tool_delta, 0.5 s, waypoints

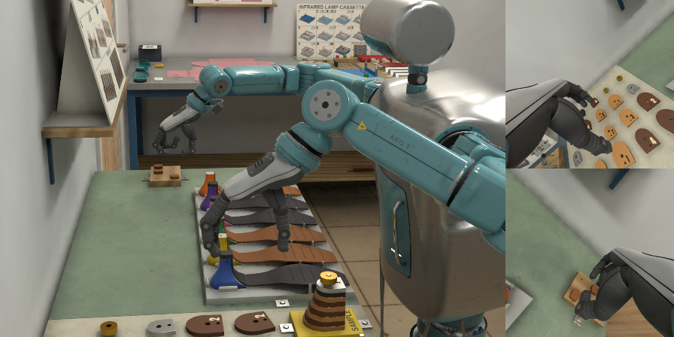R -191 523 1625, 0 100 -1, -99 0 -11, 16, tips 17 25 106, 17 68 108, 6 43 74. L 1 395 836, 0 100 0, 99 0 12, 80, tips 15 1 125, 24 -94 125, 7 -94 125. Base. Camera 602, 1 32 95, 100 -2 0

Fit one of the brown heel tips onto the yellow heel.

R492504567500499500501t500499500i500500500m500500500 L500500500500500500501t500500500i500500500m500500500 B500500500
